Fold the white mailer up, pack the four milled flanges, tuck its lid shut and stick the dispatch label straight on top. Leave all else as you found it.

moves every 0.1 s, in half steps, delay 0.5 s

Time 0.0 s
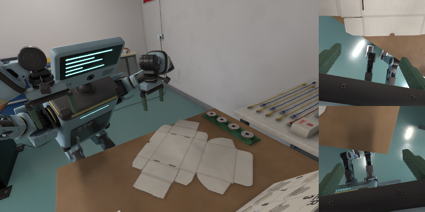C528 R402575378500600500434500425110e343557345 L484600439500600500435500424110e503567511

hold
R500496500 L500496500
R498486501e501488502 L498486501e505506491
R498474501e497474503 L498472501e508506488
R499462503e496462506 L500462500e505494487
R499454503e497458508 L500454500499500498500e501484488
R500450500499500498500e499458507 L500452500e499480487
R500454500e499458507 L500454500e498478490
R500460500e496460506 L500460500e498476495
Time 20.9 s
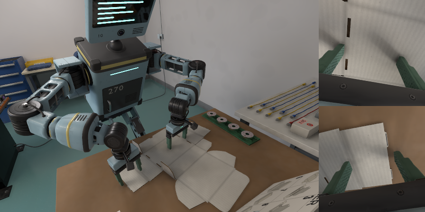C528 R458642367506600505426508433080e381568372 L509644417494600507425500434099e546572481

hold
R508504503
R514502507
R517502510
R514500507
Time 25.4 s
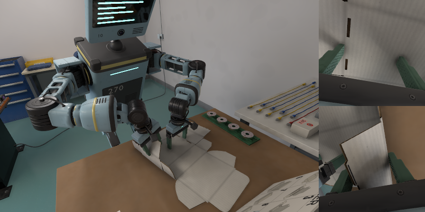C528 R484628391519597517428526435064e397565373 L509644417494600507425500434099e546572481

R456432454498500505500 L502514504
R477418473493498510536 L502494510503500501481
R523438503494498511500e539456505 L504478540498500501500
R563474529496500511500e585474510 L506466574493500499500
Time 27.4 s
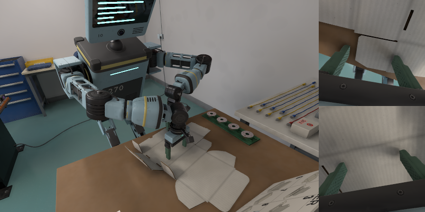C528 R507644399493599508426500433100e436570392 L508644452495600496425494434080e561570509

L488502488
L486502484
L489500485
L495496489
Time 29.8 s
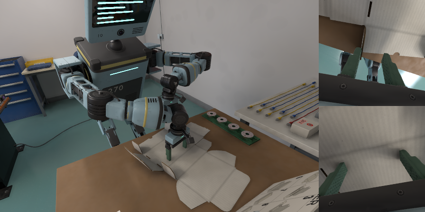C528 R508645398494600507426500432099e437571393 L497627442484598485427478435033e561565505

L495476502506500493500e497474477
L495442509509500490500e497456473
L496438519512500488480e499454478
L506458548510502489500e507464506
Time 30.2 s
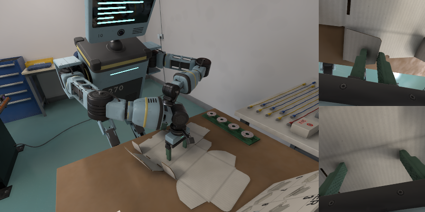C528 R508645398494600507426500432099e437571393 L491636437471592475432461438021e560575507

L520488570509500490500e516480537
L525518576511500486500e513494534
L521538563513500481500
L514550537516500477500
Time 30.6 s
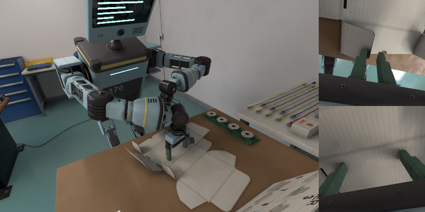C528 R508645398494600507426500432099e437571393 L489630438475594477430466437020e559572503

L510550513514498478500
L514532492510498487500
L521512478505500496500
L522492475
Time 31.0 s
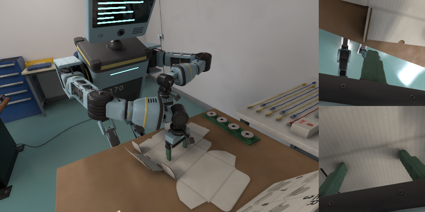C528 R508645398494600507426500432099e437571393 L492629453485598484427478435000e562567508

L519480478
L524472474
L529468467e503472503
L532470464e503472503
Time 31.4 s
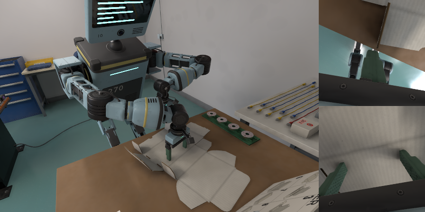C528 R508645398494600507426500432099e437571393 L494637455497600493426493433000e559570502

L533476461
L535484460
L534488463
L522482481
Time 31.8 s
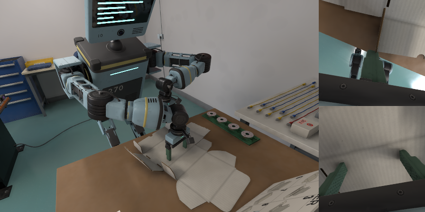C528 R508645398494600507426500433099e437571393 L498633451497600494425494434000e560567502

R496528502 L516472497498500501540
R496510502 L542474490500500500540
R493492505 L575484471500500500540
R477484521 L588500452501500502540e502494510
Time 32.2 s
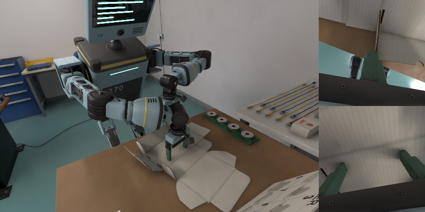C528 R508645398494600506426500433099e437571393 L503627446497600494425493434000e560562502

R460480538 L583516441501500502540e497502493
R448492545 L573534433502500499531e490514474
R446504546 L569546428e485524461
R456510539 L565550425500500500500e480528454
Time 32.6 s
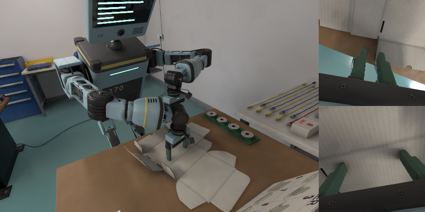C528 R508644398493600507426500433100e437571393 L512622442497600493425493434027e561560505

R471514528 L560550428e475528450
R485526515 L547550442500500500500
R493536505 L532548458501500502500
R498530501 L515544476
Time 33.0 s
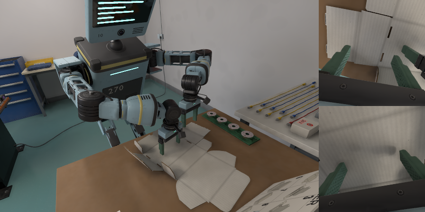C528 R500642405493600507426500433100e431568388 L527625431496600494426493434078e561561504

L505540487
R496530502 L502534495
L501526497
L502516499
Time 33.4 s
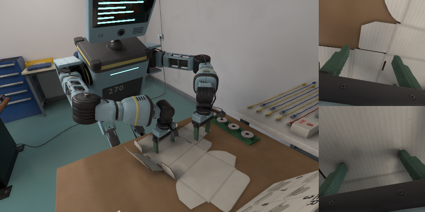C528 R494644411493599508426500433100e427569385 L540635416495600495426493434080e556567494

hold
hold
L498506490501498502500
L494502485
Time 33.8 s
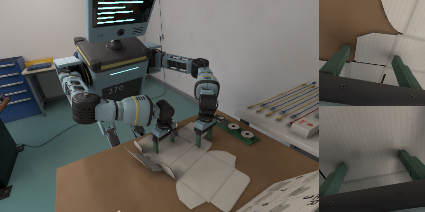C528 R494645411494600507426500433100e427569385 L542644413495600495426493434080e553571490

L488502483498498501500
L489500485
L493494490
L497488493
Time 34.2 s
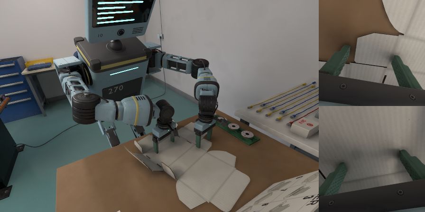C528 R494645411494600507426500433100e427569385 L542644413495600495426493433080e553572490

L497486493
L495486493
L494484492
L493482490e500484496
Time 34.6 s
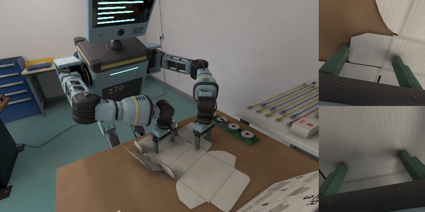C528 R494645411494600507426500433100e427569385 L540644411496600496427494432081e552572488

L491480489
L490478487
L487478486
L486478484499502503489
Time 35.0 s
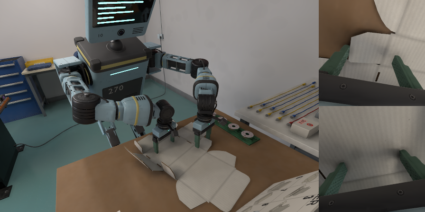C528 R494645411494600507426500433100e427569385 L540641411496600496427494432081e552571488

L486476482494502507500
L484476483490500511474
L480482478489500514500
L473490473488502516481
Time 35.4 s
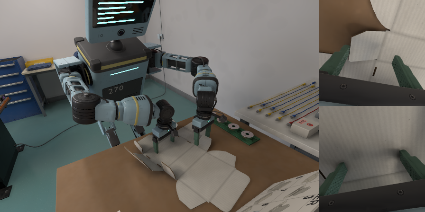C528 R494645411494600507426500433100e427569385 L539636410496600496427494432081e552568487

L469502470484502518500
L468518468482500519482
L471540469481500522500
L473556473481500522495
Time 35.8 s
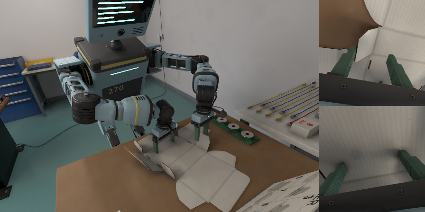C528 R494645411494600507426500433100e427569385 L537630408493600493427490432059e552566487

L479562477484500518500e496544506
L482548479489500514500
L493514484499500503500
L506472484506500493500
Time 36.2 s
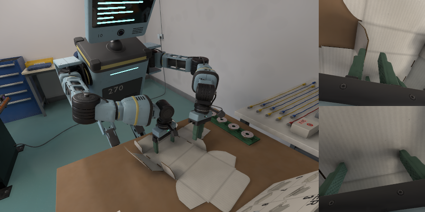C528 R494645411494600507426500433100e427569385 L530628401480596481429472435022e552568488

L520442480509500490500
L535440480512500488480
L558458492510500489500
L576488508509500490500
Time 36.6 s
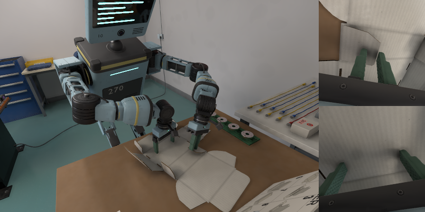C528 R494645411494600507426500433100e427569385 L525639397470591473433459438020e551577488

L579520515514500487500
L566540515517500484500e484496479
L538552507518500481500
L517550503517500479500
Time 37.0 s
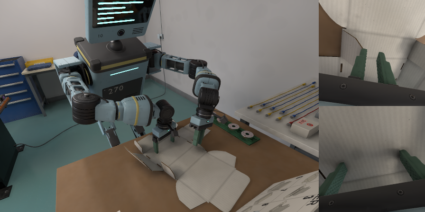C528 R494645411494600507426500433100e427569385 L529629394476595478430468436020e548570483

L496534511511500486500
L486512517
L485492520498500496500
L480482520497500497500
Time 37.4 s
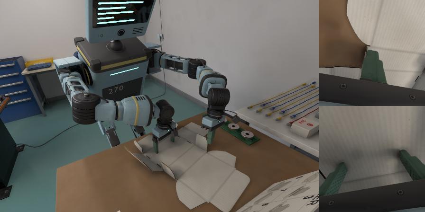C528 R494645411494600507426500433100e427569385 L544631397485598487428481434000e547568480

L475474522494500496500
L471472528493500494500
L465474535492500492500
L461478541492500492500e528476538
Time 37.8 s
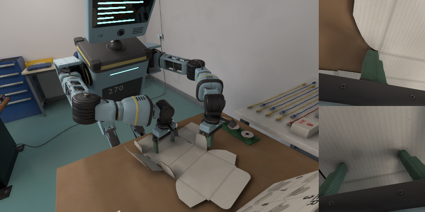C528 R494645411494600507426500433100e427569385 L545637400496600494427493432000e545569478

L460486544493500494500e525478541
L459494545491500495500
L459502546490500493500
L465508540493500494500
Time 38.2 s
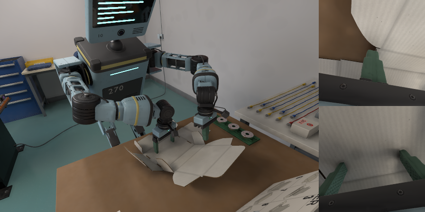C528 R494645411494600507426500433100e427569385 L541630404502599488427493432000e551565485

L492496508500500500500
L523482483507500506540
L539474509510500509540
R498528501503500503484 L540476555510502509540e523482553
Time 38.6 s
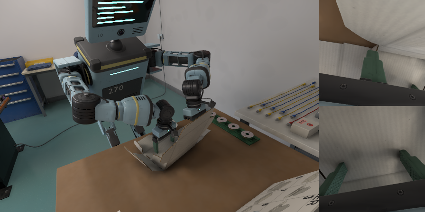C528 R494645411494600507426500433100e427569385 L532626413509598480427493432000e556561494

R496510502 L535498585508502508540e530490578
R498490496 L531528594508500508540
R504482470 L526552589508500508530
R512482442500498500500 L520566579510502507500
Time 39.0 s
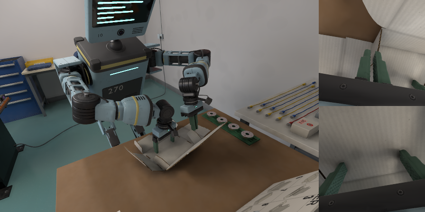C528 R494645411494600507426500433100e427569385 L532623415509598481427493432014e557560496

R513494426 L512570552510502507500
R514504424 L507564525508500508500
R511510436 L504552509508500508500
R509514457 L502540505508500508500e497512488
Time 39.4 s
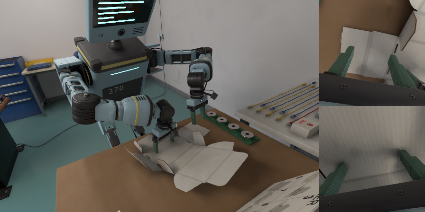C528 R494643411493599508426500433100e426569385 L540625434503599486427493432072e563559511

R506526478 L499530503
R501536493 L498524501
R499530498 L500516500
hold
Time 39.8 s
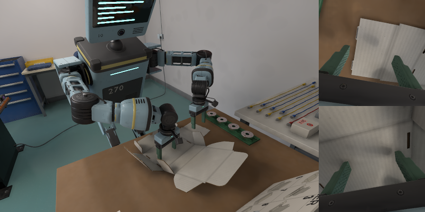C528 R496642395493599508426500432084e426568385 L542639443497600492427493432080e564565520

hold
L495506493
L488502488501500502500
L485502485
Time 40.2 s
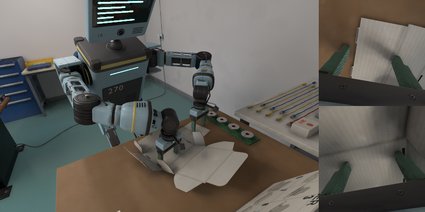C528 R497645391493599508426500432084e427570386 L542644444495600495427493432080e564568518

L489500485
L495494489
L497486493
R500530500 L496482491
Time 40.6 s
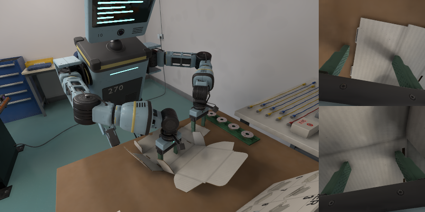C528 R497645391493600507426500432084e427570386 L541644444496600496427494432081e564568518

L496482491
L495480489
L492476488498500501487
L492470486493500505500
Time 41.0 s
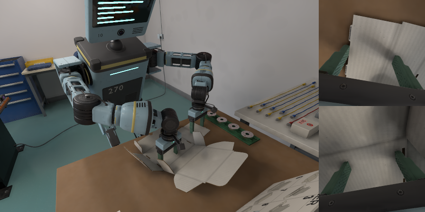C528 R497645391493599507426500432084e427570386 L539643442495600496427494432082e563568515

L490466487490502511483
L481466478487502515500
L481472478487502515500e504492514
L503488497489502514500e506498532
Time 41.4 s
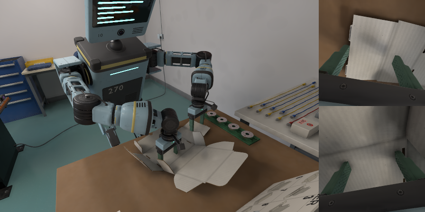C528 R497645391493599507426500432084e427570386 L539640442496600496427494432082e564566515

L529512520491500510500e507506550
L536546526494500507500e504518544
L524570520496500506500e501528526
L504550498490500511500
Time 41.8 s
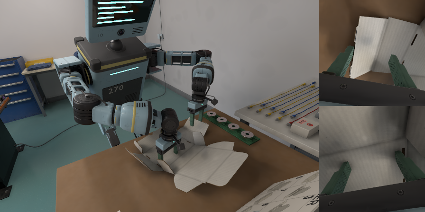C528 R497645391493600507427500432084e427570386 L537631440490599491427486433067e564564518

L487510482485500515500
L477478473485500515500
L468464468489500514495
L458478460
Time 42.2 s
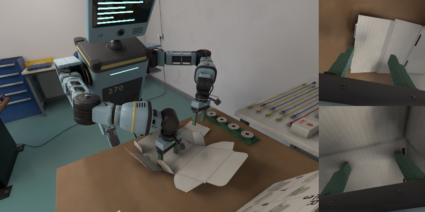C528 R497645391493600507427500432084e427570386 L541637444484598486428479434065e565565525

L458506460499502503494
L471530469505500496500
L478538475508500492500
R498530501 L478530475506500493500
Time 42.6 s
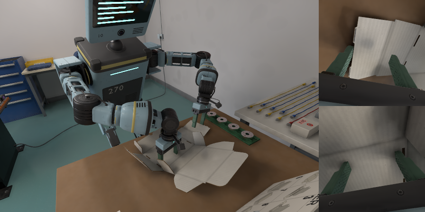C528 R497645391493600507427500432084e427570386 L540637442476594477431467436068e565569529

L475514474503500497500
L482496479e496492476
L490482487499500503500
L493472490
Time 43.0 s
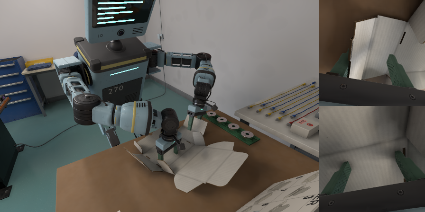C528 R497645391493600507427500432083e427570386 L533638436475594477431466436060e564570522

L492468488500500500500
L488466483501500497500
L481466478503500497500
L474466472505500496500
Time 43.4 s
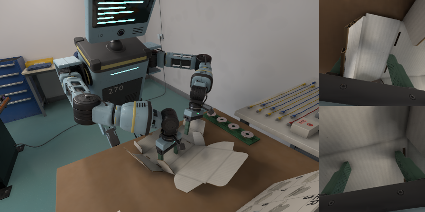C528 R497645391493600507427500432083e427570386 L528640431478595479430470435060e563571514

L468472466507500495503
L463484462
L462494460502500499503e482488449
Re502508504 L467500464e483494457
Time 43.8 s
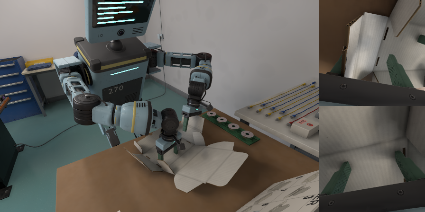C528 R497645391493600507427500432083e427570386 L526634430478595479430470435060e563568513

L477502473e487498471
L508496503
L541484534
L562468551
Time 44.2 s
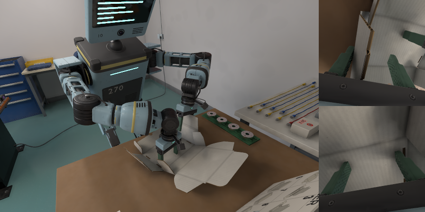C528 R497645391493600507427500432083e427570386 L518627422481597482429474434064e560565503

L563456553
L548434540505500496500
L528418525508506492500e504450518
L492442512505526487500
